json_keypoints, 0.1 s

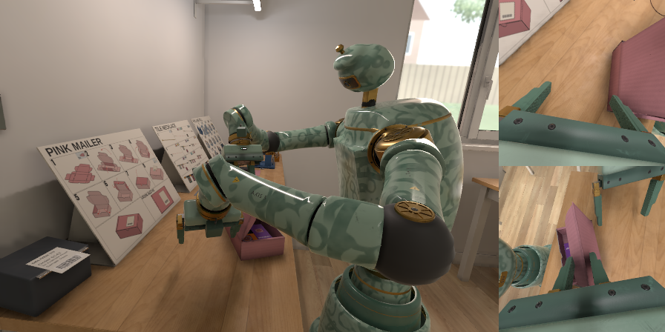R 463 136 145, -21 47 -85, 91 41 0, 29. L 532 277 70, 22 -53 -82, -92 -39 1, 110. Base. Camera 391 820 377, 9 -97 -24, -99 -11 5
{"right": {"points": [488.1, 78.8, 247.5, 440.6, 125.8, 144.9, 485.3, 145.7, 145.0]}, "left": {"points": [505.4, 341.3, 168.4, 472.6, 251.7, 71.0, 591.6, 302.9, 69.9]}, "base": [0.0, 0.0, 0.000]}

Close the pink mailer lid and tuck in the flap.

{"right": {"points": [469.2, 79.2, 240.9, 427.2, 119.8, 133.3, 471.4, 139.3, 134.3]}, "left": {"points": [515.0, 300.4, 148.6, 482.7, 210.9, 50.8, 602.0, 262.7, 50.5]}}
